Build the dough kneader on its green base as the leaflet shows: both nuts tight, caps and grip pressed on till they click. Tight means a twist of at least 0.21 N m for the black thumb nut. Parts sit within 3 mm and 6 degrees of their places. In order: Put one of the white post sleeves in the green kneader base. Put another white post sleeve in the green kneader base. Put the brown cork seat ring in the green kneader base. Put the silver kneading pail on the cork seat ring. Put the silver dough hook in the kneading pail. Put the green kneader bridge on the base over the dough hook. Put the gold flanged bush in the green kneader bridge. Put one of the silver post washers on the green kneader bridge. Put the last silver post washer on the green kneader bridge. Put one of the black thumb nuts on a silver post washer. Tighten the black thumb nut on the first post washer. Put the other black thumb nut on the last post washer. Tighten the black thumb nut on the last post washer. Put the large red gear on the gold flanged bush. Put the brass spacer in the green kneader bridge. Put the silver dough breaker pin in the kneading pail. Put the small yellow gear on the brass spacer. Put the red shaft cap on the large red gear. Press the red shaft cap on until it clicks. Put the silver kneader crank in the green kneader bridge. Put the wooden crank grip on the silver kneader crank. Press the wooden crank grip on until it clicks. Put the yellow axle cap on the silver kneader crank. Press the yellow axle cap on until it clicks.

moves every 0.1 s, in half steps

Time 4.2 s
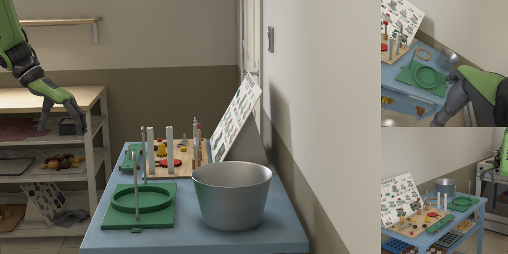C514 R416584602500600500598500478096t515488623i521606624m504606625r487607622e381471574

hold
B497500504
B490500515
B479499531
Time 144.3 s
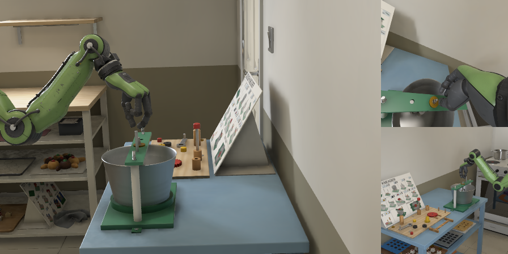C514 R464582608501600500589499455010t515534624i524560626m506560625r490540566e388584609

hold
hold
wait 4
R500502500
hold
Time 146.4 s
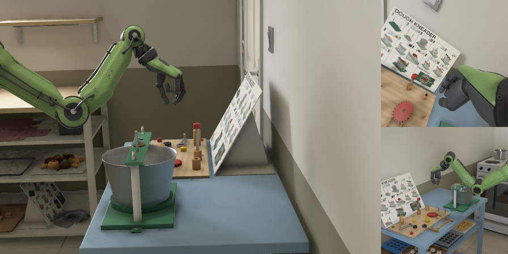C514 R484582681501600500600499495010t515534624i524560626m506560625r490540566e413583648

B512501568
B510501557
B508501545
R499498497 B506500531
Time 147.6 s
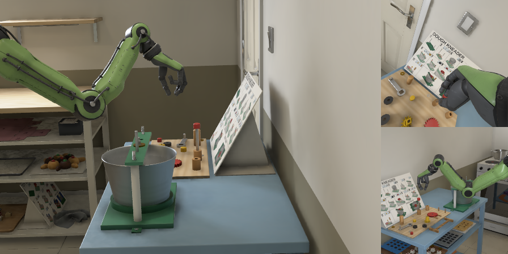C514 R484582713501600500599499512011t515534624i524560626m506559625r490540566e420583672

Rt500479503i498523503m499486484
Rt500465501i494536500m499483466
R500500500t500462497i495536496m499489462
Rt500472496i496524495m500497470
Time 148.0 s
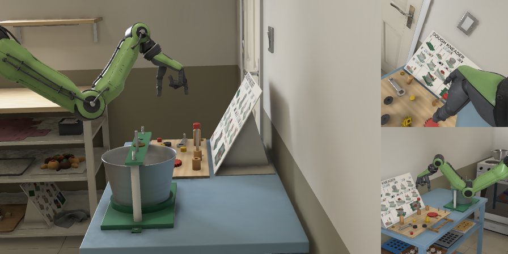C514 R484582713501600500599499512058t515497625i519599626m505542587r490540566e420583672

R500500500t501485497i496512497m501500484
Rm501500493
R499500502i497501500m501501496
R500500504500498500500t500504501i499490502m501501497
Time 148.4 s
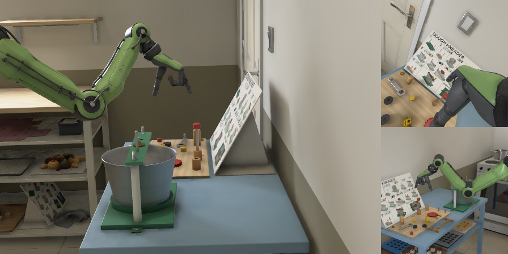C514 R484582713501600500599499512072t515488623i515606624m506543576r490540566e420583672

R498506522500492500500t499512501i499488502m500501498
R497512546500482500500t500512501i500488501
R495520571500474500500t500512499i500495499
R494524587500468500500t500510494
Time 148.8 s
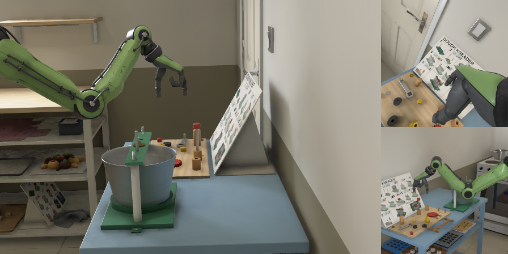C514 R483585723500600500597500526049t515502624i515590626m506544574r490540566e418583678

R488528597500466500500t500512487i500494490
R484528599500466500500t501511484i500490485
R479532596501468498500t501510488i501489483
R476538594501470498500t501512494i501491490
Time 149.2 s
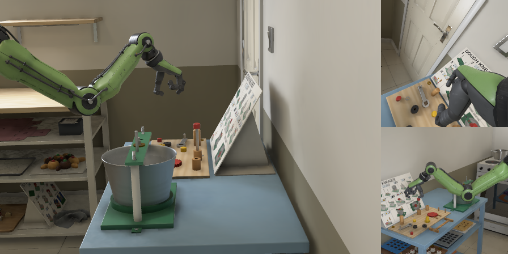C514 R480591743500600500588500548029t516517608i516578610m506544574r490540566e414583689

R477552585500472500500t501510498i502490496
R479564574500476500500t500505499i501490499
R484580559501482498500i500495499
R487590542501488498500t500499500i500496500
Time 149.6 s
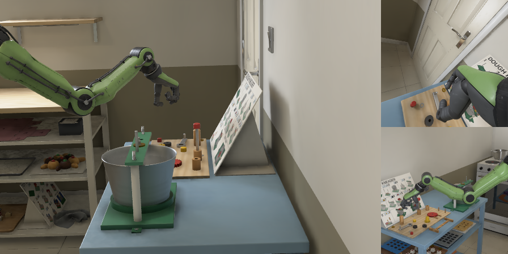C514 R476606758501600500579500561017t516524607i517568608m506544574r490540566e408584696

R491598525
R495598511500498500500t501503500
R497590505500498500500t500502499i500497499
R499578502t501510497i502490496m500500498r500500498
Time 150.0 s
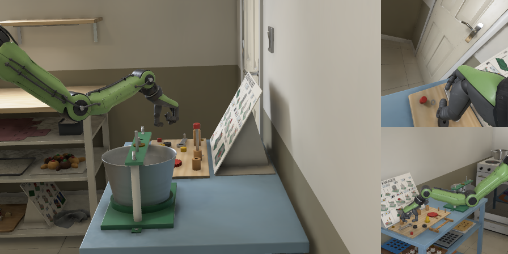C514 R475625760500600500577500563014t517526606i517566608m506544574r490540566e404588695

R500558500t500502499i500497499m501500500r500499500
R500540500t500500501i499503501m500500501r500500501
R500518500i499506502
R500506500
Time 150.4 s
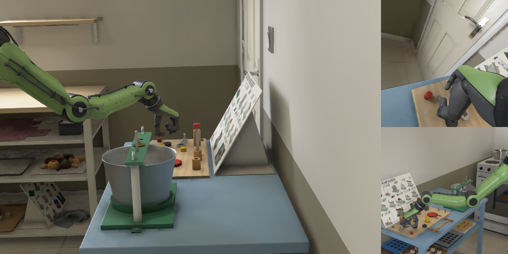C514 R475633760500600500577500563013t517527607i517566608m506544575r490540566e403589694

hold
hold
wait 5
R500516500
R500532500
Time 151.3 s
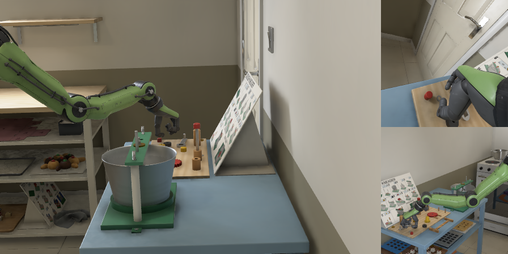C514 R475635760500600500577500563013t517527607i517567608m506544575r490540566e403589694

R500540500
R500532500
R500520500
hold
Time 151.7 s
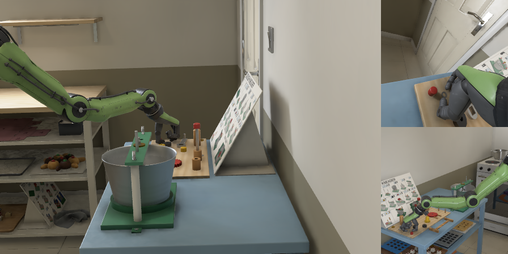C514 R475640760500600500577500563013t517527607i517566608m506544575r490540566e403589694

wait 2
Rt500500499
Rt500505499i500495500
Rt500505500
hold
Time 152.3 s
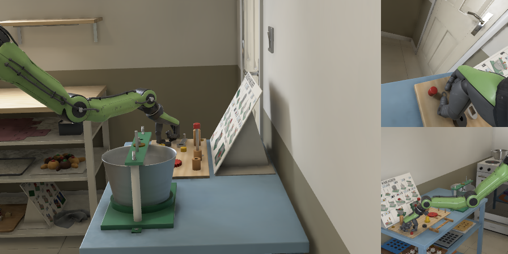C514 R475640760500600500577500563007t517531606i518563607m506543575r490540566e403589694

Ri500495500
Rt500501500
Rt500502500i500495500
Rt500503500i500495500
